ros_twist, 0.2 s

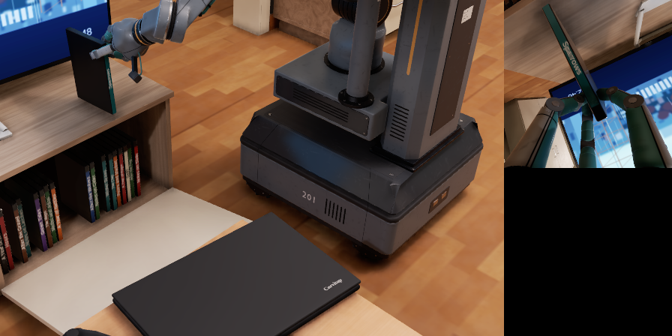R 372 588 537, 84 9 -54, 41 56 73, 7, tips 0 -6 146, 18 12 146, -6 2 145. Camera -888 1516 1327, 53 -61 -59, -74 -67 3

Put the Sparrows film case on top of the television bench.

twist: {linear: {x: 0.000, y: 0.002, z: -0.025}, angular: {x: 0.06, y: 0.00, z: 0.00}}
gripper: {position: 0.018}
thumb: {thumb_x: 0.000, thumb_y: 0.000, thumb_z: 0.000}
index: {index_x: 0.000, index_y: 0.000, index_z: 0.000}
middle: {middle_x: 0.000, middle_y: 0.000, middle_z: 0.000}
